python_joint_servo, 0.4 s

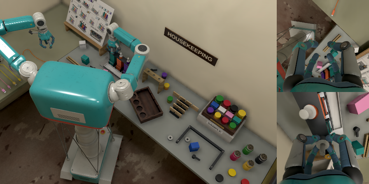R joints 84 29 -70 73 86 -90 -28, 531 -90 145, 0 0 -100, 6 100 0, 25, tips 0 -19 121, 18 0 121, 0 19 122, -20 0 121. L joints 104 88 -88 122 -69 85 106, 370 321 270, -1 -1 -100, 60 80 -1, 35, tips 0 24 123, 24 0 123, 0 -24 123, -24 0 123. Torso joints 428. Base. Camera -728 -468 1545, 55 8 -83, 19 -98 4
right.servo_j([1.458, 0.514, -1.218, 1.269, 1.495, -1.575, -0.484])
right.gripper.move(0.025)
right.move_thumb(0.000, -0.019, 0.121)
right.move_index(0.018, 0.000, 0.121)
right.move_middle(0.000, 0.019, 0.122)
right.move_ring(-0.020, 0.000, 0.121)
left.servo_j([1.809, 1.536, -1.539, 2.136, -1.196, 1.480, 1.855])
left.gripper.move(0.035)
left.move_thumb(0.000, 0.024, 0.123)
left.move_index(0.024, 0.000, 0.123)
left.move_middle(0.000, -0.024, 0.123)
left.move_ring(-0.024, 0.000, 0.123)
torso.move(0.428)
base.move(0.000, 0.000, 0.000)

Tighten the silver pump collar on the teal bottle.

right.servo_j([1.442, 0.509, -1.188, 1.273, 1.471, -1.596, 0.283])
right.gripper.move(0.009)
right.move_thumb(0.000, 0.006, 0.104)
right.move_index(-0.017, 0.000, 0.093)
right.move_middle(0.000, -0.017, 0.092)
right.move_ring(0.017, 0.000, 0.092)
left.servo_j([1.808, 1.536, -1.540, 2.139, -1.198, 1.478, 1.857])
